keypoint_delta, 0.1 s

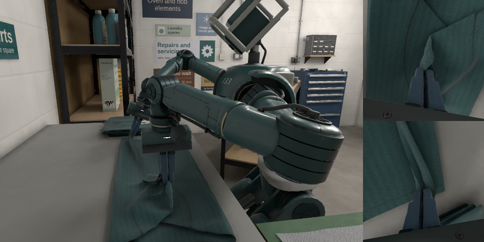R -208 307 1023, -37 93 -5, -91 -38 -17, 2. L -32 274 541, 4 100 1, -99 4 -16, 3. Base. Camera 1153, 0 24 97, 100 0 0

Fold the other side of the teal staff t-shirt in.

R507510501490497497499499499 L508524501497500499506500501 B500500500
